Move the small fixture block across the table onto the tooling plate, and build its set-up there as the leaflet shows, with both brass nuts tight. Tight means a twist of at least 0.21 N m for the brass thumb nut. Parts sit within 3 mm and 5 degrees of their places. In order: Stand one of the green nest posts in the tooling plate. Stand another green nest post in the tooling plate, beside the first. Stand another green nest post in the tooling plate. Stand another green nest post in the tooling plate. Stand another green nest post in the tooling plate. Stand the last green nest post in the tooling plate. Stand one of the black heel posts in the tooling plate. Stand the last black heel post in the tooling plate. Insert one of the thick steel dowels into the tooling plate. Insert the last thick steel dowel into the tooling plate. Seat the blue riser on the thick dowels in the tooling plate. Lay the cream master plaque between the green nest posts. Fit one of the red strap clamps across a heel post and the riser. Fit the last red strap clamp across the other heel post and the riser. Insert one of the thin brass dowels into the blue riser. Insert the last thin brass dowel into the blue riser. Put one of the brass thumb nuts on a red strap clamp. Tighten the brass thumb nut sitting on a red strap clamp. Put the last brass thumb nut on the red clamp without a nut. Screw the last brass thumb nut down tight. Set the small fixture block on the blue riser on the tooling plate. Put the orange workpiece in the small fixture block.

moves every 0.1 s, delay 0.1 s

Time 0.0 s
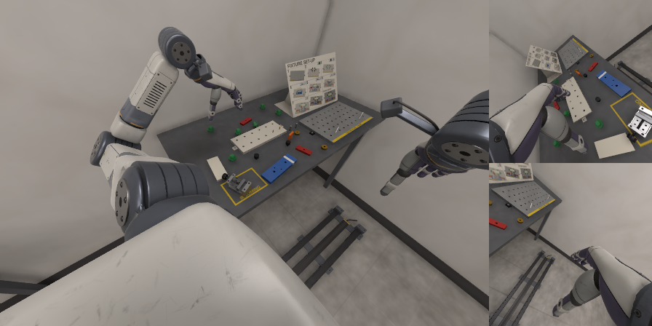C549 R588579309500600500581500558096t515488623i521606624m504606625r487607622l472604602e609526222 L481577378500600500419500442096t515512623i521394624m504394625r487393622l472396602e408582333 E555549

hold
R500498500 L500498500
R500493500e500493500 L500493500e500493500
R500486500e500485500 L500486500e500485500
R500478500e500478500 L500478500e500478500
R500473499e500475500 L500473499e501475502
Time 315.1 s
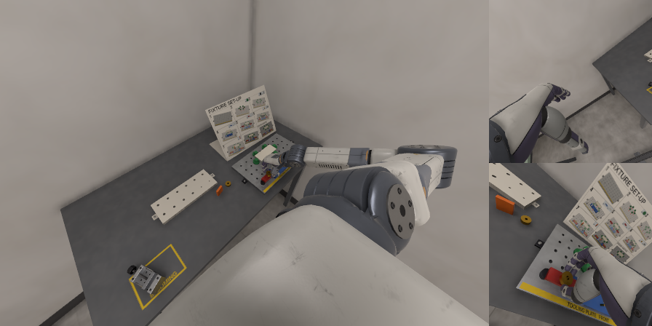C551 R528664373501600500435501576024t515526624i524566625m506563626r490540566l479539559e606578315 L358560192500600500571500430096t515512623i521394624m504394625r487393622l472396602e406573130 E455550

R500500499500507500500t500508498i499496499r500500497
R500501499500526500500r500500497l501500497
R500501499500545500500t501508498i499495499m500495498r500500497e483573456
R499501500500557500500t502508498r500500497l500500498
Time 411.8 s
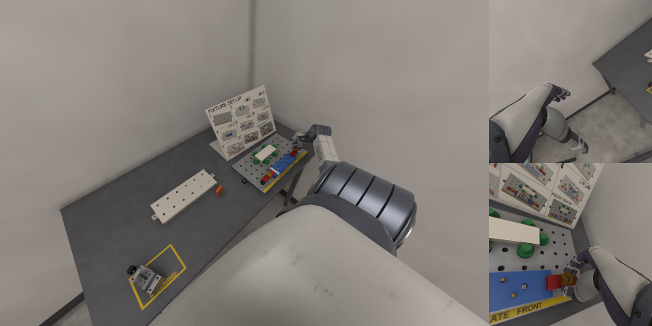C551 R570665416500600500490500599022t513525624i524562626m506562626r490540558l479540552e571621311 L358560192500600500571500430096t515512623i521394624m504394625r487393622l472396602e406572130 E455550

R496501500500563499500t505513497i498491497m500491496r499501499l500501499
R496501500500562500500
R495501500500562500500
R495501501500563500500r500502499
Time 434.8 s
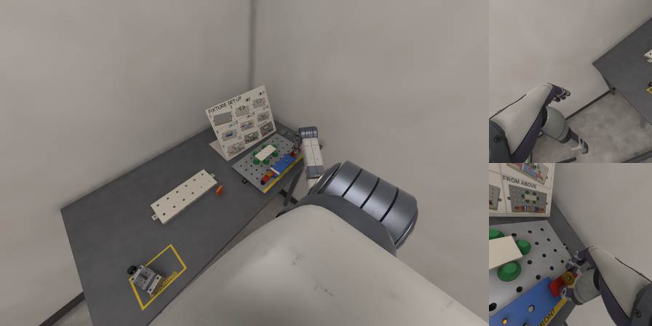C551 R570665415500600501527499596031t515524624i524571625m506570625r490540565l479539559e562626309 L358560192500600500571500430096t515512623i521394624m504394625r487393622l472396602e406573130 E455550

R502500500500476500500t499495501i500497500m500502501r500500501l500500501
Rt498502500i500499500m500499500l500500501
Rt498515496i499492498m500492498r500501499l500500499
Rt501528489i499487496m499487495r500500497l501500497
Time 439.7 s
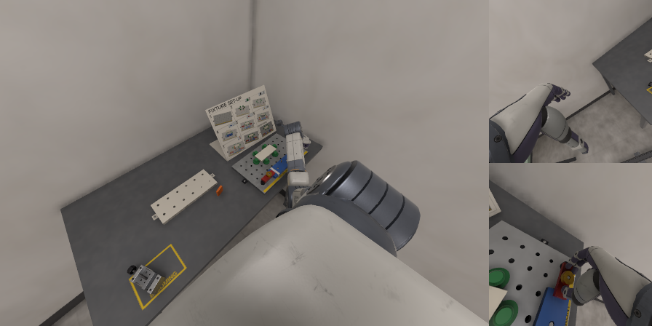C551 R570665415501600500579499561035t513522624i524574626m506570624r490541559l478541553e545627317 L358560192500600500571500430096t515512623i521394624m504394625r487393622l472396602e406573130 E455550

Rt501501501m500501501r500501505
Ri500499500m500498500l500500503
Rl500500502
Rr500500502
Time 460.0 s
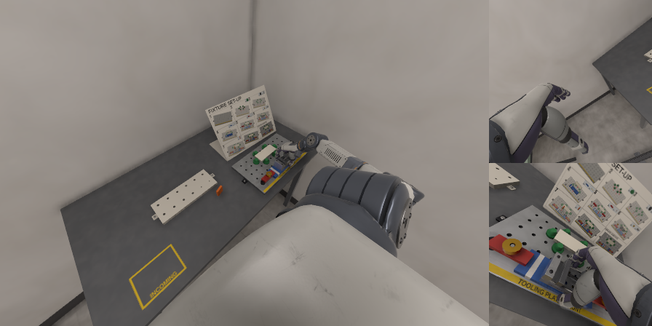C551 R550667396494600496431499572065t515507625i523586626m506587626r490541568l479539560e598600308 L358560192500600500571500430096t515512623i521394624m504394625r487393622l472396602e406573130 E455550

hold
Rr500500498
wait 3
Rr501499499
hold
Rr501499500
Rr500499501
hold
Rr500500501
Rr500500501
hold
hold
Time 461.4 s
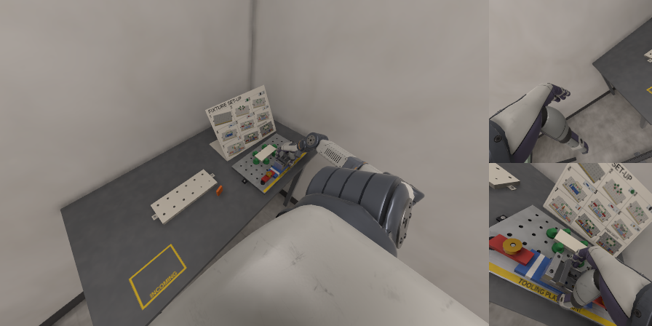C551 R550667396494600496431499572065t515507625i523586626m506587626r490540565l479539560e598600308 L358560192500600500571500430096t515512623i521394624m504394625r487393622l472396602e406573130 E455550

hold
hold
hold
Rr499501501
hold
hold
hold
hold
hold
Rr500500501
hold
Rr501501501
Rr501501500
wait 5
Rr499500500
Rr499499500
hold
hold
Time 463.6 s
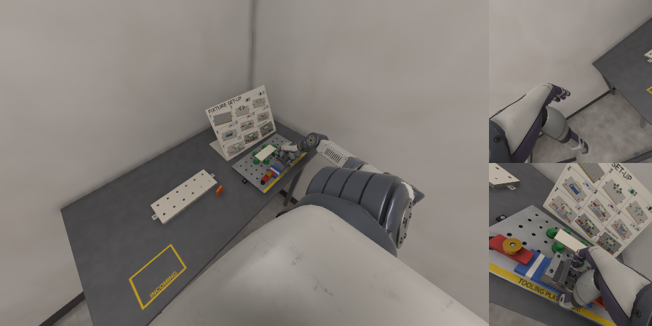C551 R551667396494600496431499572065t515507625i523586626m506587626r490540566l479539560e598600308 L358560192500600500571500430096t515512623i521394624m504394625r487393622l472396602e406573130 E455550

hold
R500500500
R500494500
R500486500r500500499
R498473500
R494464498t500505500i500495500m500494500
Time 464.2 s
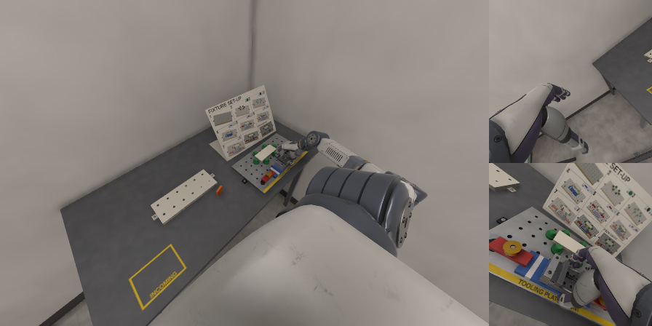C551 R551665396494600495431499572065t515507625i523586626m506587626r490540566l479539560e599599307 L358560192500600500571500430096t515512623i521394624m504394625r487393622l472396602e406573130 E455550

R480466490500498499500t500511500i500489500m500488500e511484500
R464474482500496499500t500511500i500488500m500488500e507488501
R452484476501494499500t500510500i500488500m500488500e503493503
R447489475501494499500t500510500i500494500m500494500
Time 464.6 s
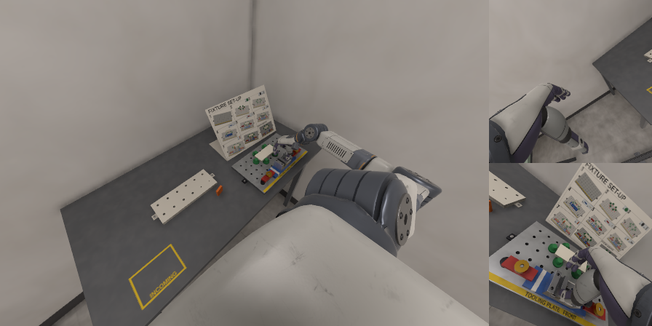C551 R541652391495600496429499570043t515517625i524575626m506575626r490540566l479539560e602594308 L358560192500600500571500430096t515512623i521394624m504394625r487393622l472396602e406573130 E455550

R446494473501494499500t500508500i500494500m500494500
R445494473501494500500t500504500
R446495473501494500500t500502499m500497499
R447496474501494500500t500501500m500499500
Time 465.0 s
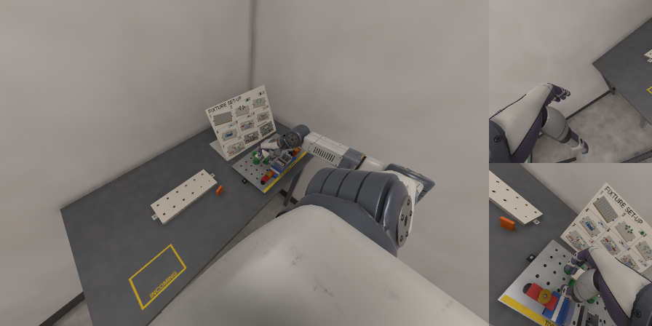C551 R520649381496600497423499564028t515525625i524568626m506568626r490540566l479539560e601594310 L358560192500600500571500430096t515512623i521394624m504394625r487393622l472396602e406572130 E455550

R447497474501494499500t500501500
R446499474500494499500
R445500473500494499500
R446501473501494500500
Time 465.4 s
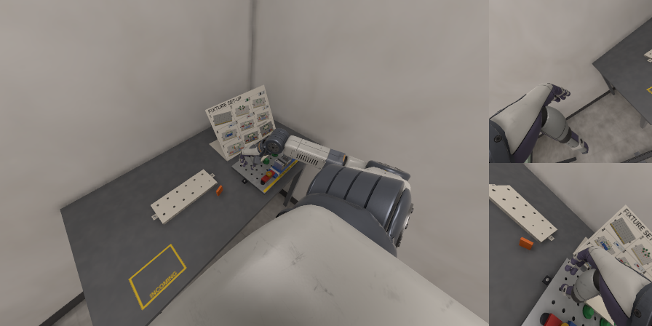C551 R500649371498600498418500558026t515526625i523568626m506567626r490540566l479539560e594598317 L358560192500600500571500430096t515512623i521394624m504394625r487393622l472396602e406572130 E455550

R447501473501493500500e464530509
R447502473501493500500
R447507474501494499500
R451513476501495499500
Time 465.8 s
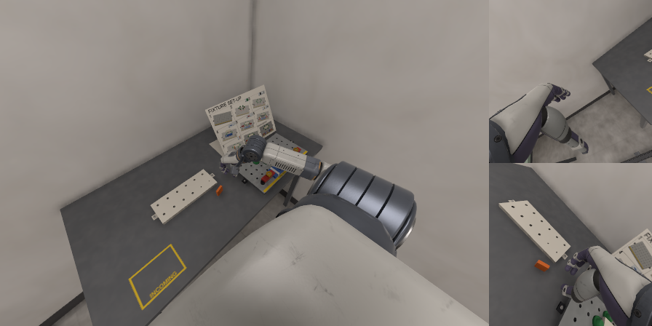C551 R482649361499600499414500551026t515526625i523568626m506567626r490540566l479539560e580608322 L358560192500600500571500430096t515512623i521394624m504394625r487393622l472396602e406572130 E455550

R466526483500496499500
R482536491
R495536497
R500526499
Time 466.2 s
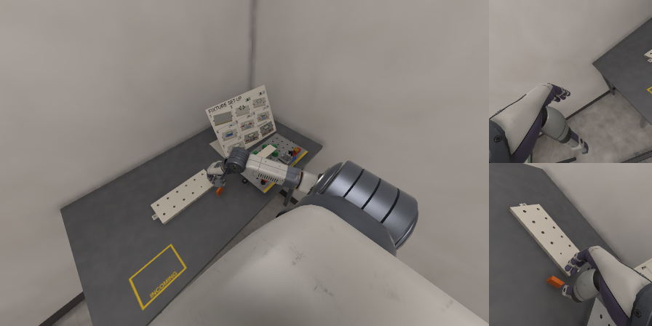C551 R467660354501600499411501546026t515526625i523568626m506567626r490540566l479539560e568617321 L358560192500600500571500430096t515512623i521394624m504394625r487393622l472396602e406572130 E455550

R501514500
R501506500
hold
hold
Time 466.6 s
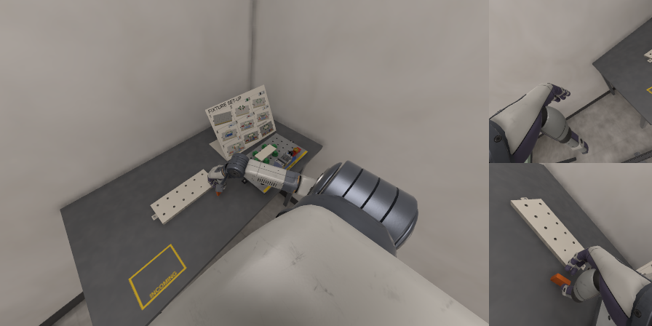C551 R467665354500600499411501546026t515526625i523568626m506567626r490540566l479539560e567619318 L358560192500600500571500430096t515512623i521394624m504394625r487393622l472396602e406572130 E455550

hold
hold
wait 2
R499504500500499501500
R500509501501498501500
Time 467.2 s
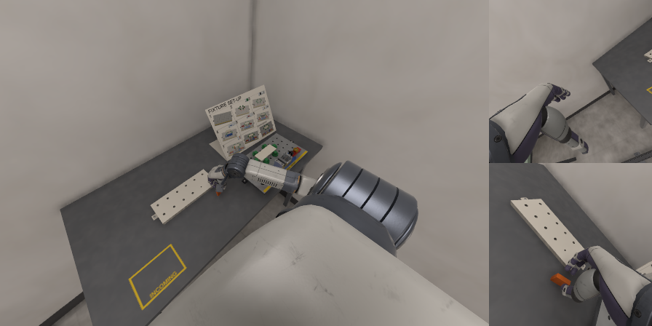C551 R467665354500600499411501546026t515526625i523568626m506567626r490540566l479539560e567619318 L358560192500600500571500430096t515512623i521394624m504394625r487393622l472396602e406572130 E455550

R500513501
R500513501
R500512500
R500511499
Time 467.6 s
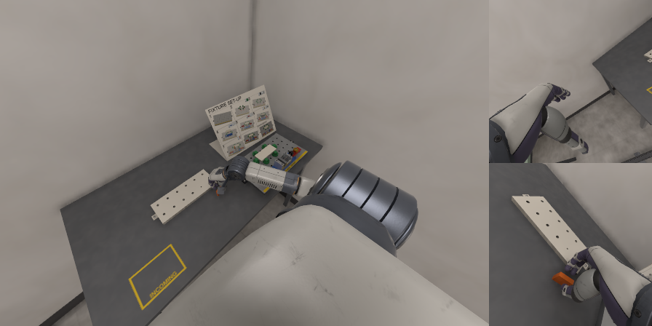C551 R467670354499600500411499545026t515526625i523568626m506567626r490540566l479539560e567620317 L358560192500600500571500430096t515512623i521394624m504394625r487393622l472396602e406572130 E455550

hold
hold
hold
Rt500505500i500494500m500494500
hold
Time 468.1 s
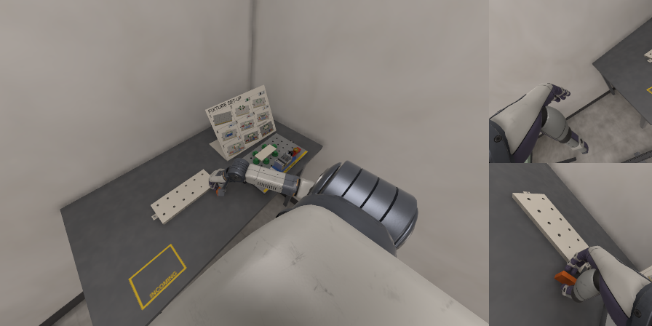C551 R467672354499600500411499545026t515526625i523568626m506567626r490540566l479539560e567620317 L358560192500600500571500430096t515512623i521394624m504394625r487393622l472396602e406572130 E455550

Rt500505500i500494500m500494500
Rt500505500i500494500m500494500
Rt500505500i500494500m500494500
Rt500505500i500494500m500494500
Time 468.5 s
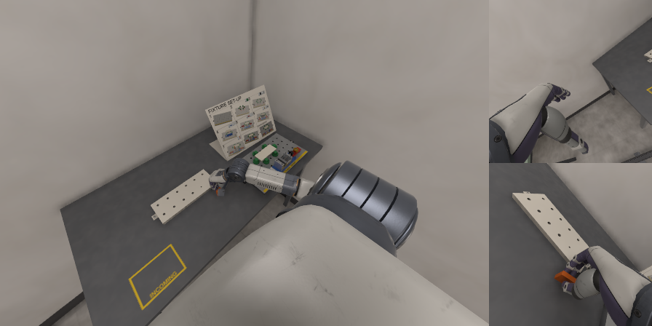C551 R467672354499600500411499545013t515532625i524560626m506560626r490540566l479539560e567620317 L358560192500600500571500430096t515512623i521394624m504394625r487393622l472396602e406572130 E455550

Rt500501500i500493500m500494500
Rt500505499i500497499m500498499
Rt501510497i499497498m500497497r500501498l500500498
Rt502515495i499496497m499496496r500500497l501500497
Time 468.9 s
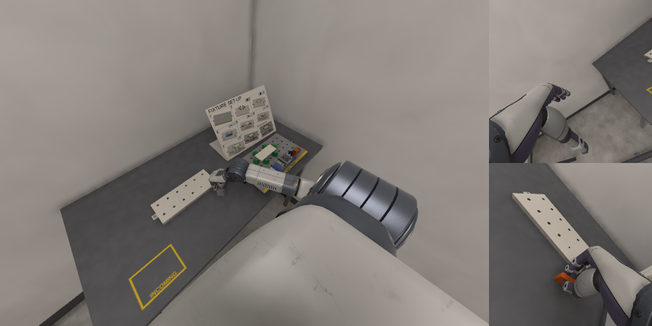C551 R467672354499600500411499545007t515533625i524555626m506556626r490540566l479539560e567620317 L358560192500600500571500430096t515512623i521394624m504394625r487393622l472396602e406572130 E455550

hold
Rt501513496i498493498m499493497r500500497l501501497
R500500500r500500497
Rl501500498
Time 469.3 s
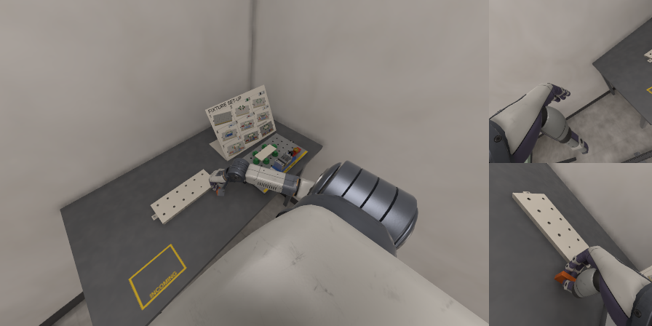C551 R467672354500600500411499545006t515536624i524557626m506556625r490540562l479540556e567620317 L358560192500600500571500430096t515512623i521394624m504394625r487393622l472396602e406572130 E455550

Rr500501497l500500498
hold
Ri499493497r500501497l500501498
hold
hold
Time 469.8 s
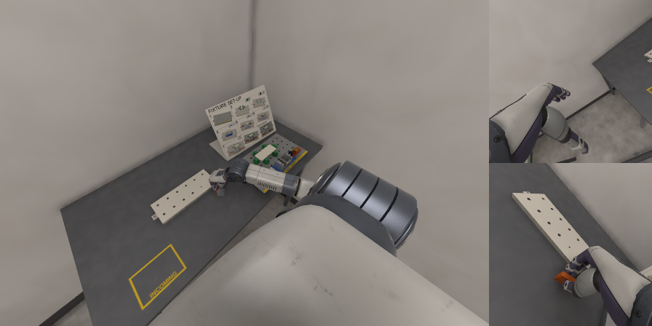C551 R467672354499600500411499545006t515535625i523556626m506556625r490541558l479540553e567620317 L358560192500600500571500430096t515512623i521394624m504394625r487393622l472396602e406572130 E455550

Rr500501498l500501499
R500499500
R500494500
R500487500r500502499l500501499
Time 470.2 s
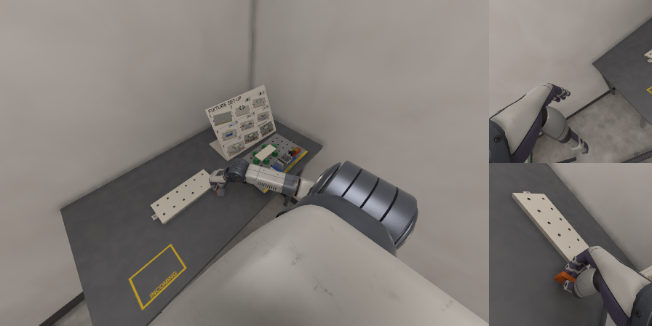C551 R467672354500600500411499545006t515535625i524556626m506556625r490542556l478541552e567620317 L358560192500600500571500430096t515512623i521394624m504394625r487393622l472396602e406572130 E455550

R500476500
R500466501
R502455502500502500500
R506448504500505500500
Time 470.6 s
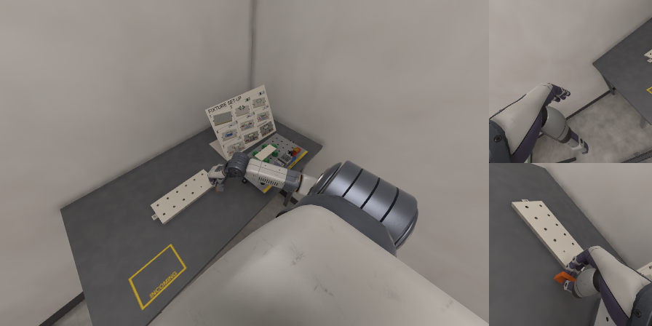C551 R467661354499600500411499545006t515535625i524556626m506556625r490543556l478542551e568618319 L358560192500600500571500430096t515512623i521394624m504394625r487393622l472396602e406572130 E455550

R515457507499511500500
R524473511499517500500
R530488513500520499500
R531493513500521499500
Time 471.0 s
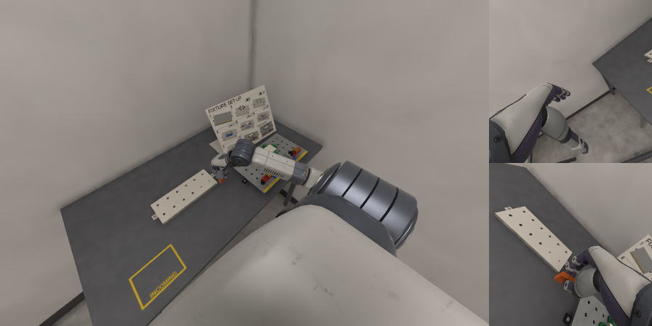C551 R474647357499600500419499559006t515535625i524556626m506556625r490543555l478542551e571615321 L358560192500600500571500430096t515512623i521394624m504394625r487393622l472396602e406572130 E455550

R531496514500521500500
R530497514500521500500
R530497514500522500500
R530497514500522499500
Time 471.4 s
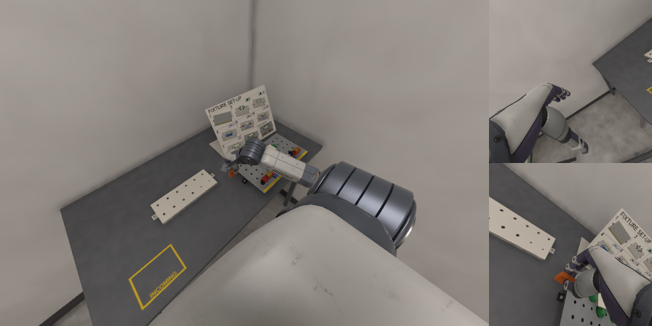C551 R486645363499600500439499580006t515535625i524556626m506556625r490543555l478542551e577614316 L358560192500600500571500430096t515512623i521394624m504394625r487393622l472396602e406572130 E455550

R530497514501521499500
R531497514501521499500
R531497514500521500500
R530497514500521500500
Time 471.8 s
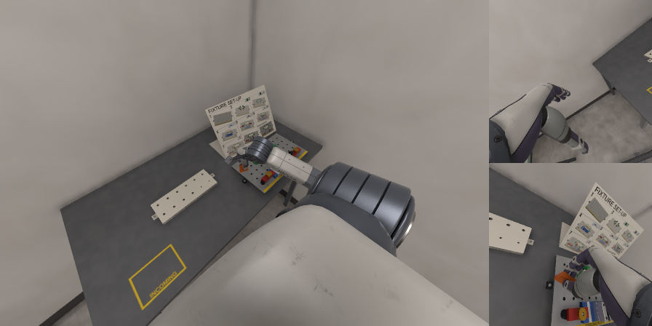C551 R498644369500600501465499594006t515535625i524556626m506556625r490543555l478542551e580616311 L358560192500600500571500430096t515512623i521394624m504394625r487393622l472396602e406572130 E455550

R531498514500522499500
R530499514501521499500
R530499514501521499500
R531499514500521499500
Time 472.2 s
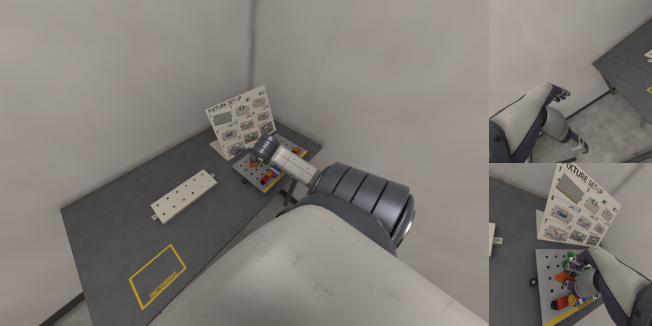C551 R508643373500600501489499599006t515535625i524556626m506556625r490543555l478542551e580617307 L358560192500600500571500430096t515512623i521394624m504394625r487393622l472396602e406572130 E455550

R531499514500522500500
R530499514500521500500
R530500515501521499500
R531499515501521499500
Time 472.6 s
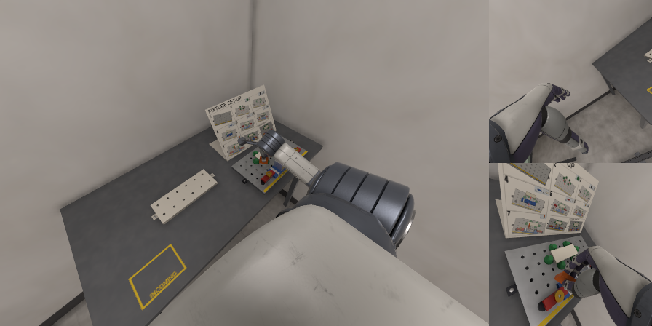C551 R522643380500600501522499598006t515535625i524556626m506556625r490543555l478542551e579619305 L358560192500600500571500430096t515512623i521394624m504394625r487393622l472396602e406572130 E455550

R531500514500522499500
R531500514500522500500
R531500515501522499500e494501505
R530501514501520499500e495500506
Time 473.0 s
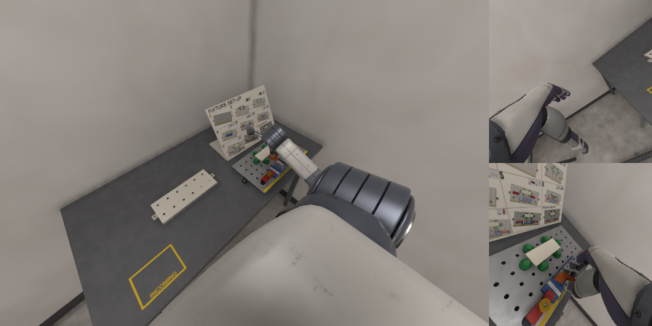C551 R534643385501600501549499587006t515535625i524556626m506556625r490543555l478542551e576621305 L358560192500600500571500430096t515512623i521394624m504394625r487393622l472396602e406572130 E455550

R528505514501519499500e495500505
R524512511500517500500
R515518507500511500500
R506520503
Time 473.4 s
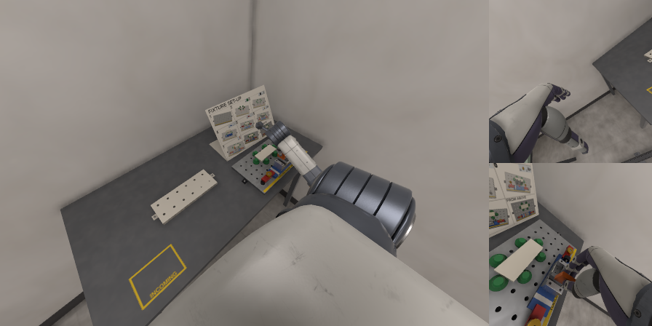C551 R544646390501600502569498572006t515535625i524556626m506556625r490543555l478542551e574621307 L358560192500600500571500430096t515512623i521394624m504394625r487393622l472396602e406573130 E455550

R500514500
hold
hold
hold
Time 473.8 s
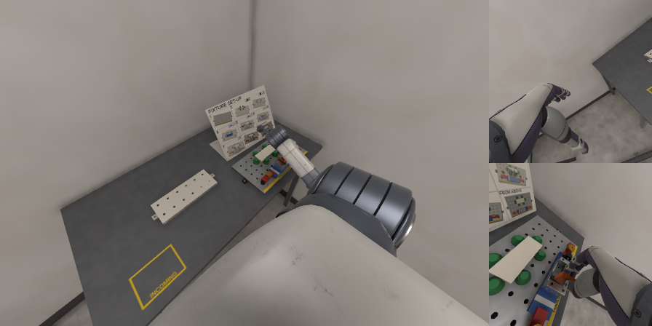C551 R545651391502600502570498571006t515535625i524556626m506556625r490543555l478542551e573623305 L358560192500600500571500430096t515512623i521394624m504394625r487393622l472396602e406573130 E455550

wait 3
R501502500m500494498
R501503500500499501500
R501505500500499502500
R501506500
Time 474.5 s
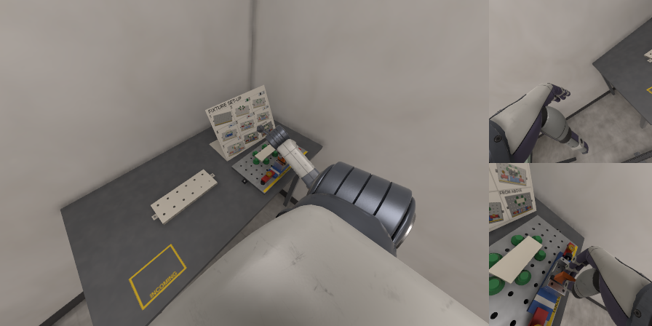C551 R545651391501600502570498572006t515535625i524556626m506556626r490543555l478542551e573623305 L358560192500600500571500430096t515512623i521394624m504394625r487393622l472396602e406573130 E455550

R501506500
R500505500
hold
hold
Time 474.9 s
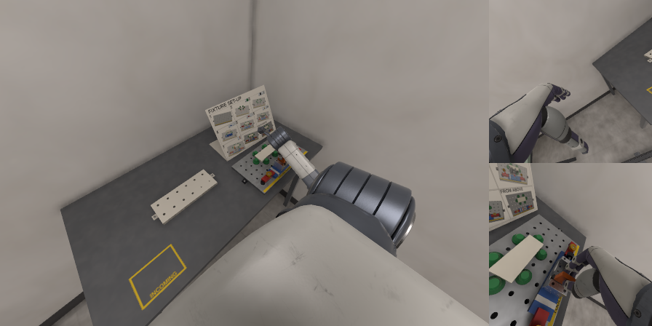C551 R545653391500600502569499572006t515535625i524556626m506556626r490543555l478542551e573623304 L358560192500600500571500430096t515512623i521394624m504394625r487393622l472396602e406573130 E455550

R500502500
hold
hold
R500500500
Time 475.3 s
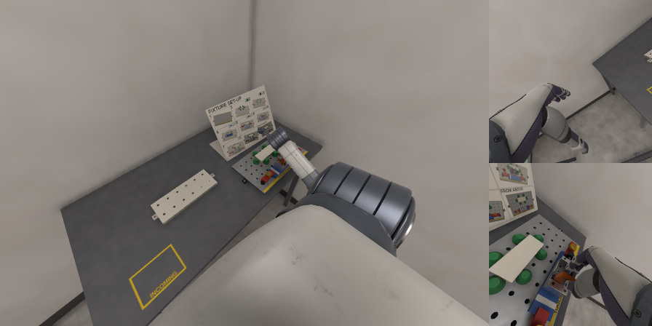C551 R545653391500600502569499572006t515535625i524556626m506556626r490543555l478542551e573623304 L358560192500600500571500430096t515512623i521394624m504394625r487393622l472396602e406573130 E455550

R500498500
R500499499
R500500499
R500502499
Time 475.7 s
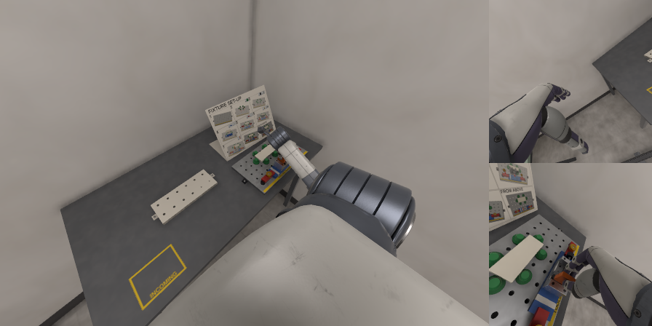C551 R545653390500600502569499572006t515535625i524556626m506556626r490543555l478542551e573623304 L358560192500600500571500430096t515512623i521394624m504394625r487393622l472396602e406573130 E455550

R500503500
hold
hold
hold
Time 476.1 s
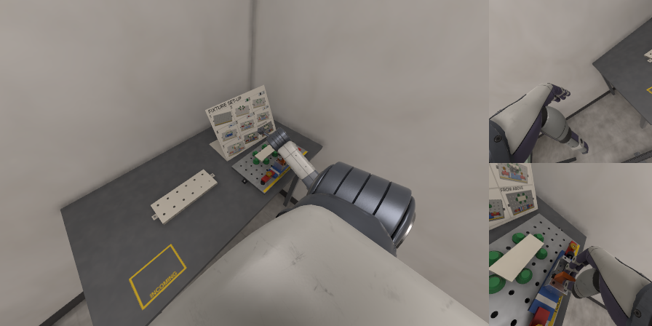C551 R545654390500600502569499572006t515535625i524556626m506556626r490543555l478542551e573623304 L358560192500600500571500430096t515512623i521394624m504394625r487393622l472396602e406573130 E455550

R500505500
R500509500
R500511500
R500509500500499500500t502510497i499495498m500495498
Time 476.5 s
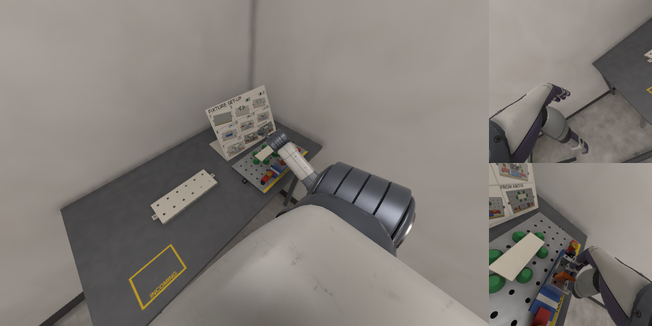C551 R545656391500600502569499572006t515535625i524556626m506556626r490543555l478542551e573624303 L358560192500600500571500430096t515512623i521394624m504394625r487393622l472396602e406573130 E455550

R500507500t501503499i500498499m500498499
Rt500499500i500501500m500501500
Rt500497500i500503500m500503500
Rt500495500i500505500m500505500
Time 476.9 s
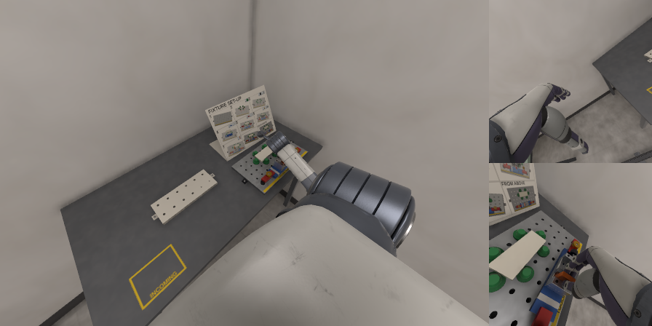C551 R545658391500600501569499573008t515534625i524557626m506557626r490543555l478542551e573624302 L358560192500600500571500430096t515512623i521394624m504394625r487393622l472396602e406573130 E455550

Rt500493500i500508500m500509499r500498504l500498503
Rt500493500i500506500m500506499l501497505
Rt500494500i500503500r500498507l501497505
Rr500499504l501499504
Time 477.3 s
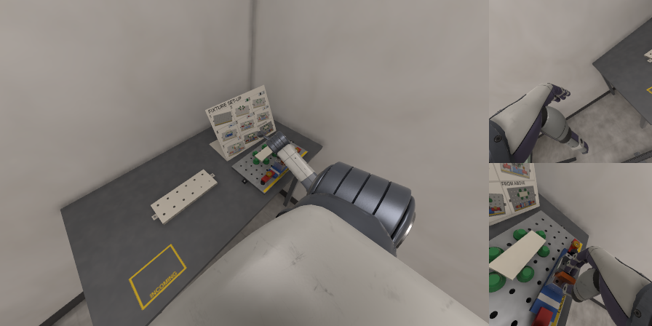C551 R545658391500600501569499573022t515528624i524565626m506565625r490541559l478540554e573624302 L358560192500600500571500430096t515512623i521394624m504394625r487393622l472396602e406573130 E455550

Rt500501500m500499500r500500504l500500504
Rt500503500r500500502
Rr500500502
Rt500503500r500500502
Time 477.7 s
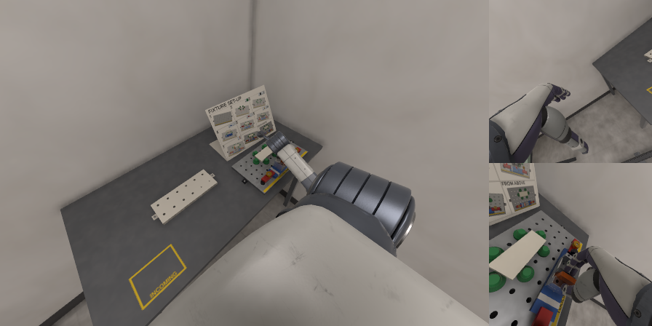C551 R545658390500600501569499573022t515528624i524565626m506564625r490541564l478539559e573624302 L358560192500600500571500430096t515512623i521394624m504394625r487393622l472396602e406573130 E455550

R500500500
Rr500499501
hold
R500501501t500501500
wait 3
R500495500
R500489500e504497504
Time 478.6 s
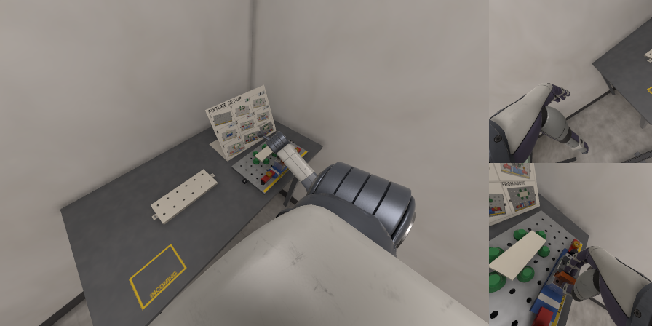C551 R545658391500600501569499573020t515530624i524565626m506564625r490540566l478539559e573624303 L358560192500600500571500430096t515512623i521394624m504394625r487393622l472396602e406573130 E455550

R500481501e505495507
R500476500t500499500
R500467500
R500460500t500494500i500505500m500506500
